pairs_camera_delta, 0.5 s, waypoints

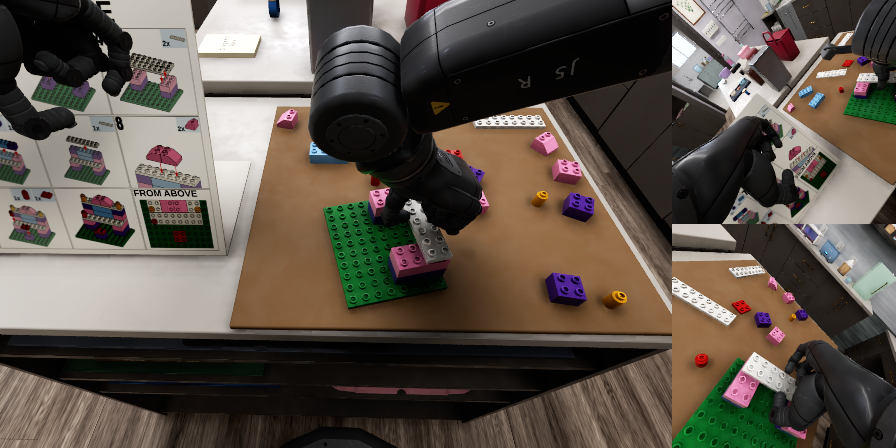R 108 -4 418, -4 59 81, 98 -15 16, 18, tips 17 23 107, 17 69 108, 6 45 63, -10 43 55, -22 42 50. L -209 -97 282, 0 60 80, -37 75 -56, 21, tips 16 -22 107, 17 -72 108, 7 -44 74, -10 -41 66, -21 -39 59. Base. Head 2 42. Camera 387, -1 -60 -80

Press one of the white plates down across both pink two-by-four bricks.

R: position x=-1 y=-8 z=-10 rotation rx=+0.0 ry=+0.4 rz=-0.4 grip=-8 thumb thumb_x=+0 thumb_y=+5 thumb_z=-1 index index_x=+0 index_y=-5 index_z=+0 middle middle_x=+0 middle_y=-1 middle_z=+11 ring ring_x=+0 ring_y=-2 ring_z=+10 little little_x=+1 little_y=-2 little_z=+9 | L: position x=+0 y=+0 z=+0 grip=+1 thumb thumb_x=+1 thumb_y=+0 thumb_z=+0 index index_x=+0 index_y=+0 index_z=+0 middle middle_x=+0 middle_y=+0 middle_z=+0 ring ring_x=+0 ring_y=+0 ring_z=+0 little little_x=+0 little_y=+0 little_z=+0 | base forward=+0 left=+0 turn_left=+0.0 | head pan=+0.1 tilt=+0.0
